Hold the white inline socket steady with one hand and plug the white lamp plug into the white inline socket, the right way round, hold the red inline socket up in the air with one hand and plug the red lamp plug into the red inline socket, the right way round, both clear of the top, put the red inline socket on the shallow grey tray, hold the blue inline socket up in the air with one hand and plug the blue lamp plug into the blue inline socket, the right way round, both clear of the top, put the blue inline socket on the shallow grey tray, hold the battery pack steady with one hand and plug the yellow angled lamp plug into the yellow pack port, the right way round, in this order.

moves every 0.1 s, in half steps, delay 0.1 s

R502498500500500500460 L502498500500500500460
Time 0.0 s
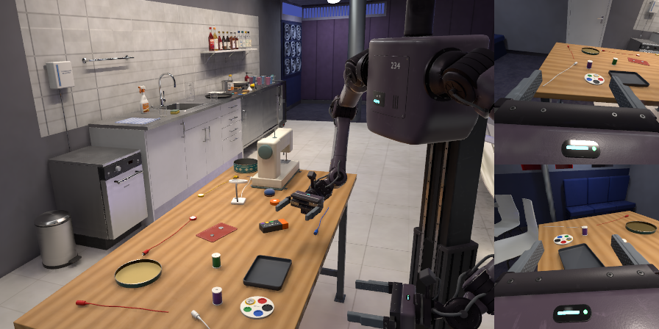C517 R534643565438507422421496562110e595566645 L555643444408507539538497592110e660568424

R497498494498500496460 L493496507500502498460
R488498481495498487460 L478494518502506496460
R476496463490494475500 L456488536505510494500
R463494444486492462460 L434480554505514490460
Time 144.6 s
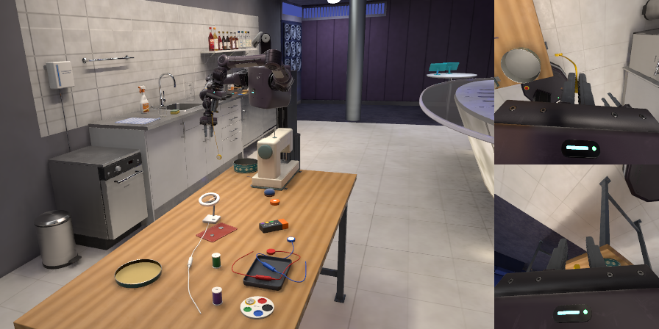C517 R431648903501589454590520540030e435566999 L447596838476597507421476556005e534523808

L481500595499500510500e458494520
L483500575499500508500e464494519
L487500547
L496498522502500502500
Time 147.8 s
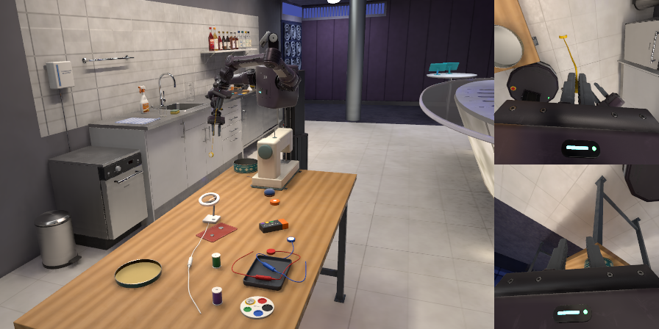C517 R447648908498589454592520535030e457566999 L456596860471595509425472560005e538521812

B464522482
B461525480
B458527478
B455528477
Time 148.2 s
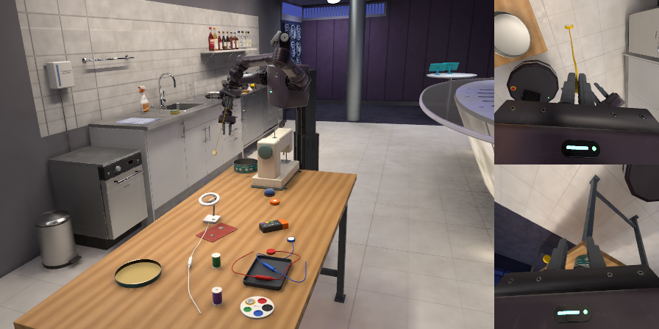C517 R467649913496589454594520529030e483566999 L472596865472595510429472564005e551521812

B452530476
B450532474
B447533473
B445534472
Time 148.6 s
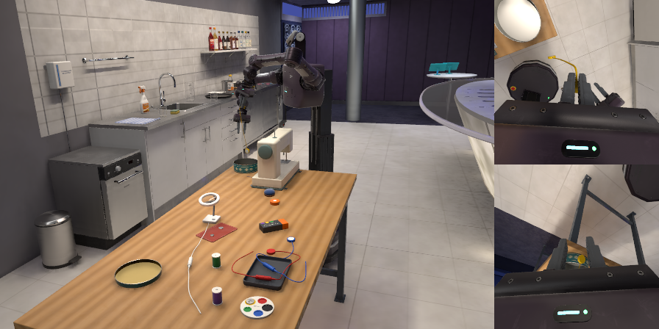C517 R492649918492589455596520522030e516566999 L494596869473595513434472570005e569521811

B443536471
B442537470
B441538470
B440538469
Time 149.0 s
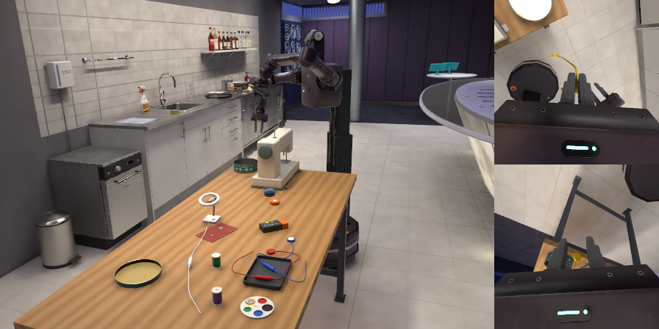C517 R523648922488589456597520513030e556566999 L520596873474595515441472576005e589521807

B439539469
B439539469
B439539468
B439539468
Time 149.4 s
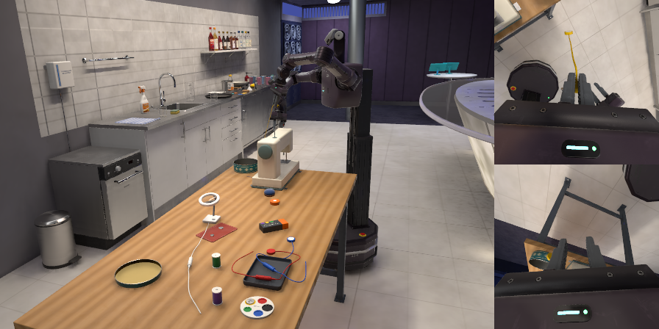C517 R555648922483589457598520503030e597566999 L547596874476595518449472581005e609521802

B440539469
B440538470
B441538470
B442537470
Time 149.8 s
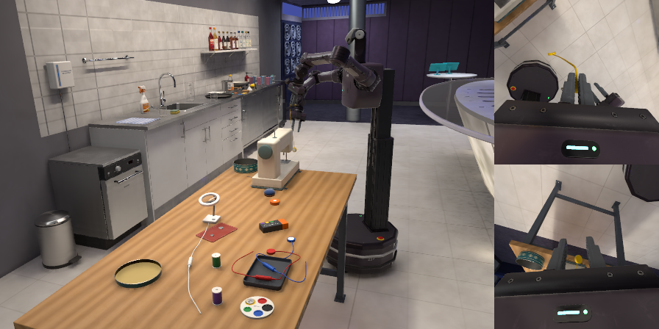C517 R586648919479589459598520494030e637566999 L574596871477595520457472586005e628521794

B443536471
B445534472
B448533473
B450532474
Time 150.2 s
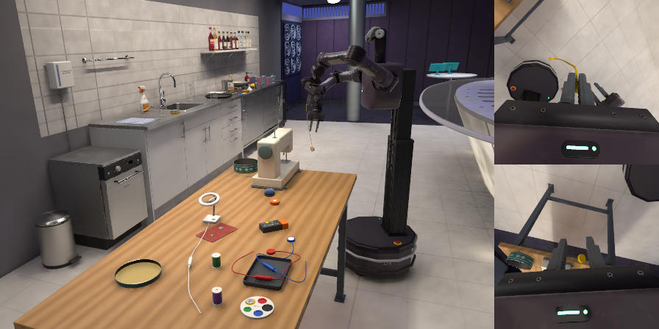C517 R614648914476589461597520485030e674566999 L598596868479595522464472589005e646521786

B452530476
B455528477
B458527478
B460525480
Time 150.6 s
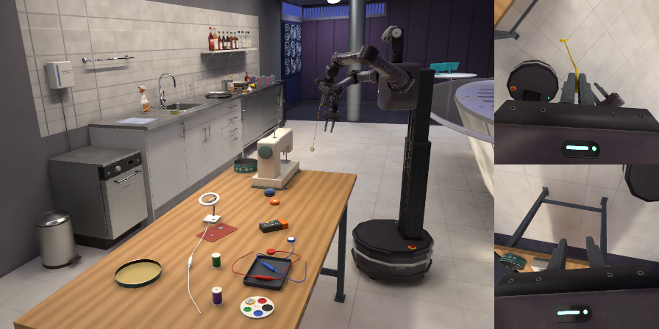C517 R637648908473589463595520478030e703566988 L618596863481595523471472591005e659521778

B464522482
B468520483
B471518485
B474516487
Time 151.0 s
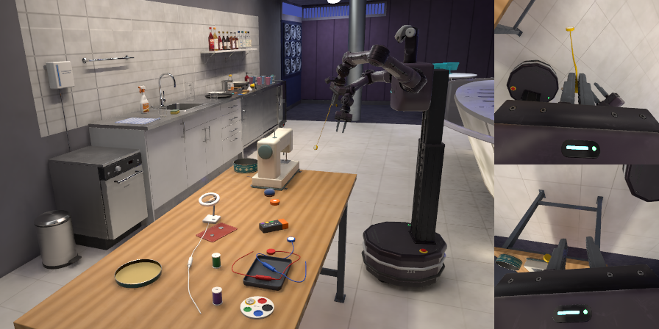C517 R654648902471589464594520473030e723566979 L632596858482595524476472593005e669521771

B479513489
B483510491
B487508494
B491506496
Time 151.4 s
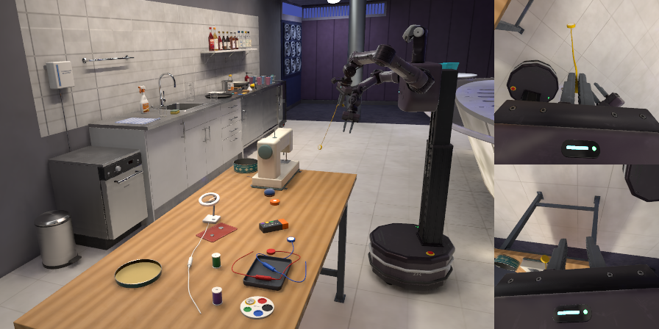C517 R662648899470589465593520470030e734566974 L639596855483595525479472594005e674521768

B495503497
hold
B501503500
B502508500
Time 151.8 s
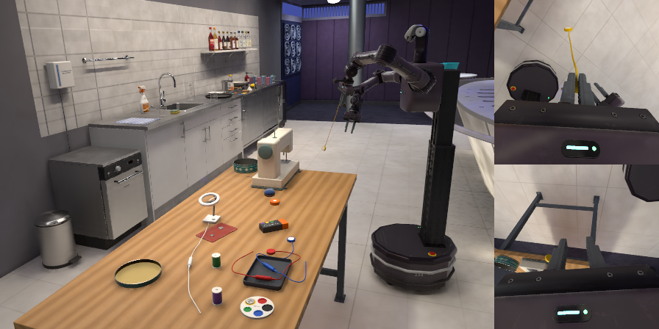C517 R663649898470589465593520470030e735566972 L640596855483595525479472594005e674521767

B502513499
B503517498
B504522498
B504526498
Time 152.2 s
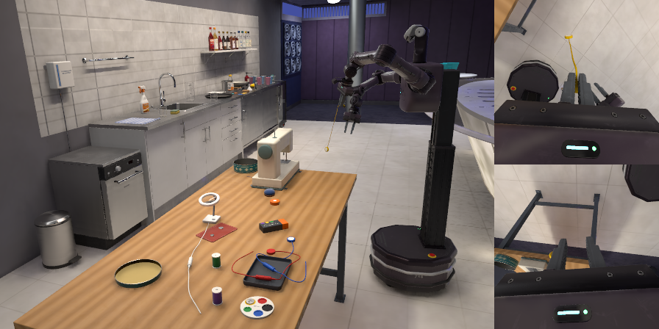C517 R661648891470589465593520469030e733566965 L637596848483595525479472594005e671522759

B504530497
B506534497
B507538496
B507541496
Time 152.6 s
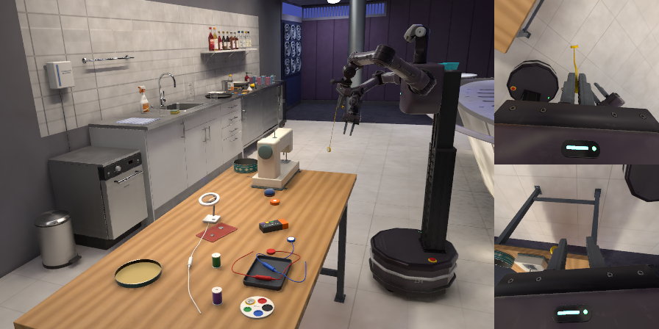C517 R656648878469589466593520468030e729566952 L632596836483595525480472594005e665521746

B507544496
B508548496
B509551495
B509554495
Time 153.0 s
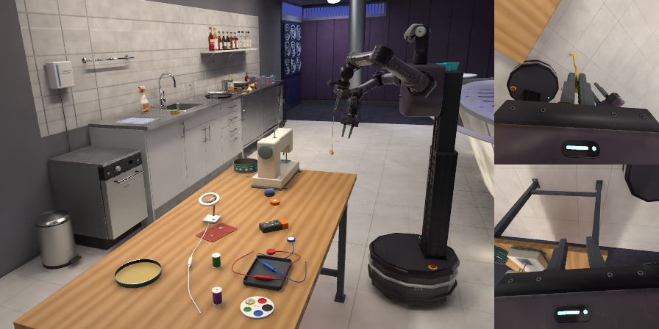C517 R649648860469589466592520467030e723566932 L624596817484595525482472594005e656521728

B510557495
B510560494
B511562494
B511564494
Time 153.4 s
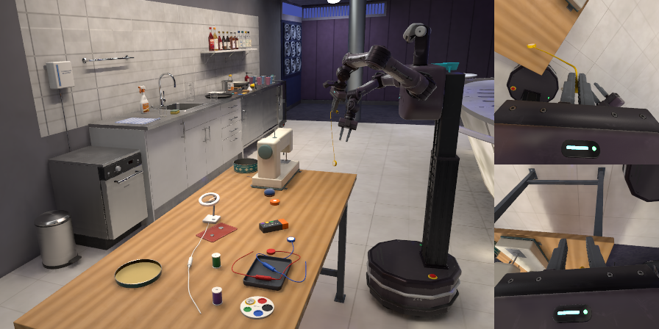C517 R640649836468589467592520465030e715566907 L614596794484595526483472595005e644521704

B511566494
B511566494
B512568494
B512570493
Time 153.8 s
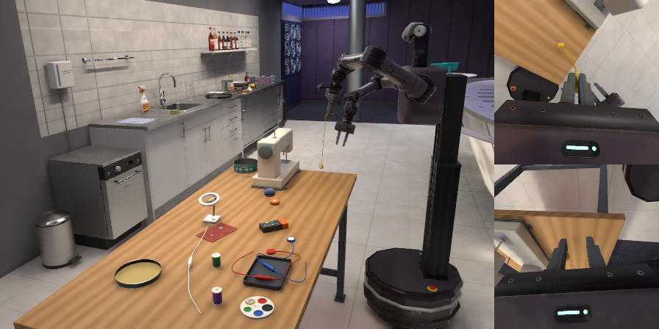C517 R629648810468589467591520464030e705566880 L603596769485595526485472595005e631521678

B512570493
B512570494
B512570494
B512570493
